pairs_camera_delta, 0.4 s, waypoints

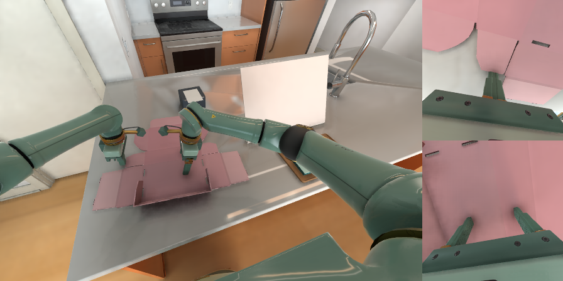R -102 78 617, -25 70 67, -22 -71 67, 90. L -338 80 618, -16 70 70, 21 71 -67, 0. Base. Camera 521, 0 -68 -73

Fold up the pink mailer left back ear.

R: position x=+0 y=+7 z=+6 rotation rx=+0.1 ry=-0.2 rz=+0.0 grip=+1 | L: position x=+19 y=-25 z=-19 rotation rx=+0.2 ry=+0.7 rz=-0.6 grip=+1 | base forward=+0 left=+0 turn_left=+0.0
